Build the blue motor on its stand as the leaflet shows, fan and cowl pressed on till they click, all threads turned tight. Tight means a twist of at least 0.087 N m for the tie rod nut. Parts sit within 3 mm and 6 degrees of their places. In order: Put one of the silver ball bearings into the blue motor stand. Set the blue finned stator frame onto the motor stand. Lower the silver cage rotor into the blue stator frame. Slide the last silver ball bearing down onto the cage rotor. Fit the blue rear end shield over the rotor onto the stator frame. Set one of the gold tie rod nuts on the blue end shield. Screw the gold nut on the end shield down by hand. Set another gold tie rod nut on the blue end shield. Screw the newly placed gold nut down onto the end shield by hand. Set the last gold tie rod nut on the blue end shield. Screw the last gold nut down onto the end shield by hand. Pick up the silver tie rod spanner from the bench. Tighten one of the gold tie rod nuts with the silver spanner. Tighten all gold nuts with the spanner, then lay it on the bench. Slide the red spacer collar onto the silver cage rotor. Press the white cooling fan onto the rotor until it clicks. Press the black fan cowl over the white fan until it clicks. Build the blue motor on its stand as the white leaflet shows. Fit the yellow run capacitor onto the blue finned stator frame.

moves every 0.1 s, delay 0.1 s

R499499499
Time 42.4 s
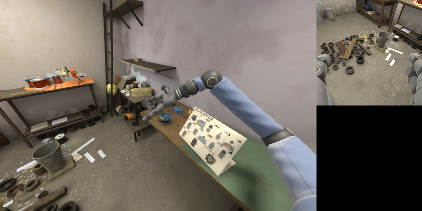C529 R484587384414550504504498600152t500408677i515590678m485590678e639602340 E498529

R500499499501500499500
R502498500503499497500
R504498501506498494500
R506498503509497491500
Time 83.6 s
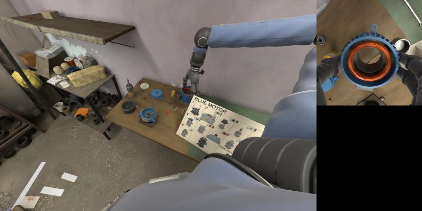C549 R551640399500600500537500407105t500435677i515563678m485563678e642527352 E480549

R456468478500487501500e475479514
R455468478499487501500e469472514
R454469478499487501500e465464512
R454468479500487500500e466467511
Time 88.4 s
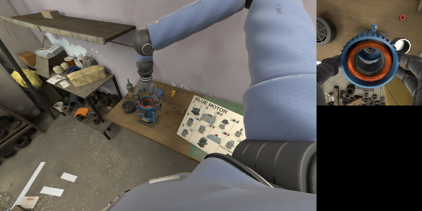C549 R482638366497600498594502466105t500435677i515563678m485563678e582509379 E480549

R500509498e499511503
R499506498e499508502
Re502503500
R499495498
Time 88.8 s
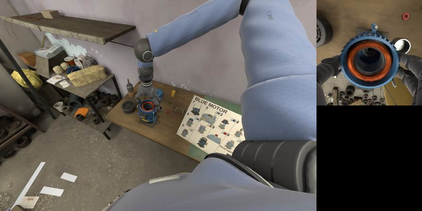C549 R482644366497600498594502466105t500435677i515563678m485563678e581513381 E480549

hold
hold
hold
R500495499
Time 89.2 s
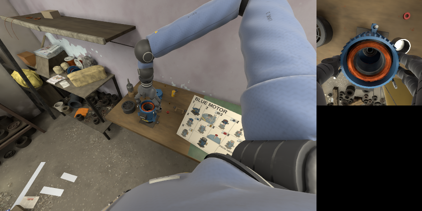C549 R482644366497600498594502466105t500435677i515563678m485563678e581513381 E480549

R500498499
R499499499
R499499498
R499499498e500503500
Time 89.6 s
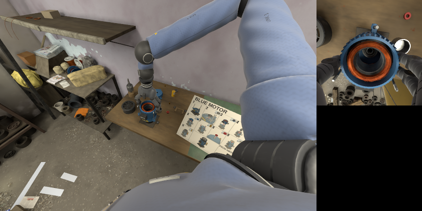C549 R482646366498600498594502466106t500435677i515563678m485563678e580514381 E480549

R500502498e501504500
R500503498e503508501
R500494499500500500500e505504500
R500494498e505502499
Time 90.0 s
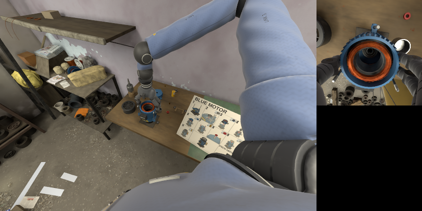C549 R482646367499600498594500466105t500435677i515563678m485563678e579514382 E480549

R500494498500500501500e506501498
Re505501499
hold
hold
R500499498500500501500t500536497i500471499m500471499
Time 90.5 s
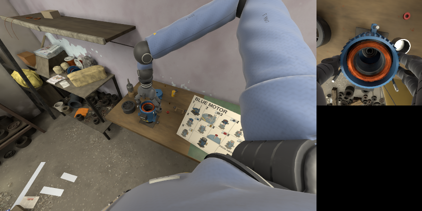C549 R482646366499600498594501466105t500435677i515563678m485563678e580514381 E480549

Rt500511500i500491500m500491500
R500499498t500499500i500501500m500501500
Rt500498500i500502500m500502500
Rt500498500i500503500m500503500
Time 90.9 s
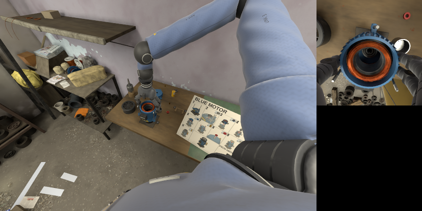C549 R482646366498600498594501466110t500432676i515565678m485565678e580515382 E480549

Rt500497500i500504500m500504500
Rt500489499i500511500m500511500
Rt500491500i500508500m500508500
Rt500495500
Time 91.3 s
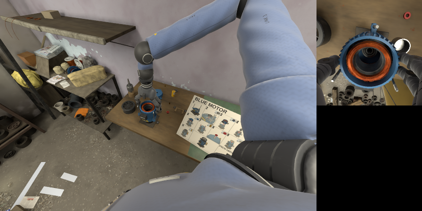C549 R482646366498600498594501466125t500425676i515572678m485572678e581515382 E480549

Rt500500501
Rt500502500
hold
R499497499
R499491499
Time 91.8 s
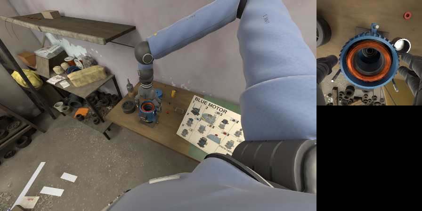C549 R482646366498600498594502466128t500424676i515574678m485574678e581515382 E480549

R500484498e505489495
R500477498
R499474498
R499478499
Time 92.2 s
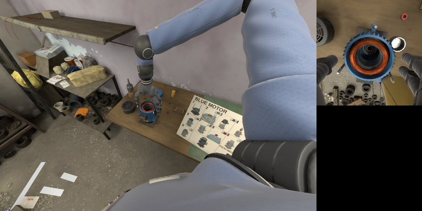C549 R482637366497600498594502466128t500424676i515574678m485574678e582509379 E480549

R500485499
R500492499
hold
hold
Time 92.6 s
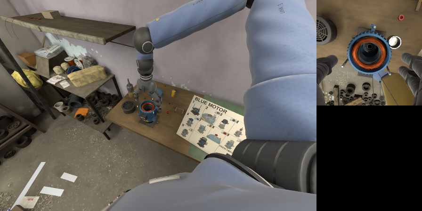C549 R482634366498600498594502466128t500424676i515574678m485574678e583507378 E480549

hold
hold
R499499498
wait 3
Rt500499500i500501500m500501500
Rt500494501i500505501m500506501
Rt500489501i500511501m500511501
Rt500490501i500513500m500513500
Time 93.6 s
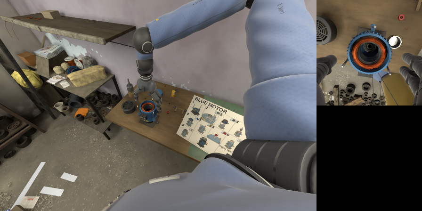C549 R482634366498600498594502466141t500418677i515581679m485581679e583507378 E480549

Rt500490499i500510499m500509499
Rt500494499
Rm500502500
Rt500499500
